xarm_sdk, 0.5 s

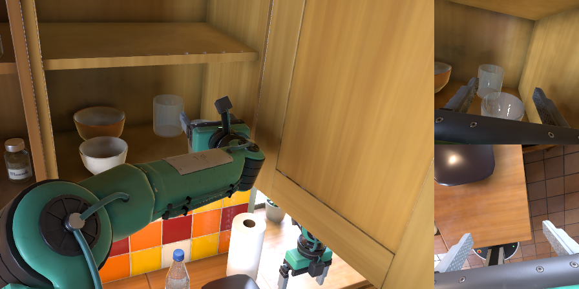R 600 -251 265, 0 0 -100, 0 -100 0, 110. L 771 -19 697, 100 -7 1, -7 -100 1, 85. Camera 60 288 1041, 80 -38 -47, -40 -92 8
right.set_servo_cartesian([599.9, -251.0, 264.7, -179.9, 0.1, 0.0])
right.set_gripper_position(850)
left.set_servo_cartesian([770.9, -19.2, 696.9, 37.5, -89.4, 138.3])
left.set_gripper_position(660)

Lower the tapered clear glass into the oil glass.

right.set_servo_cartesian([600.0, -251.0, 264.6, -180.0, 0.1, 0.0])
left.set_servo_cartesian([781.7, -19.5, 671.9, 31.9, -89.4, 143.9])
